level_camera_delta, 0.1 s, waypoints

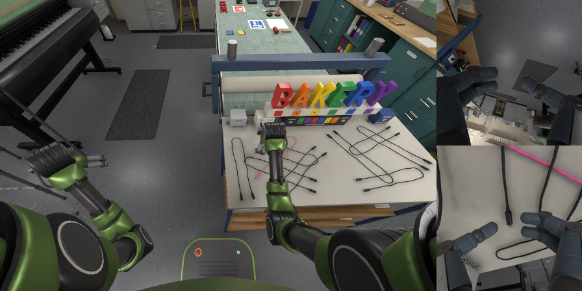R 219 719 487, -9 100 3, -31 0 -95, 31, tips 0 -25 130, 12 24 131, -12 24 131. L -482 586 320, 11 87 48, -98 19 -11, 31, tips 0 25 130, 12 -24 131, -12 -24 131. Base. Head 0 55. Camera 750, 0 82 57, 100 0 0

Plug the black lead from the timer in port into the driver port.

R500504500500500500499t500502500i500498500m500498500 L500500500500499500501t500500500i500500500m500500500 B500500500
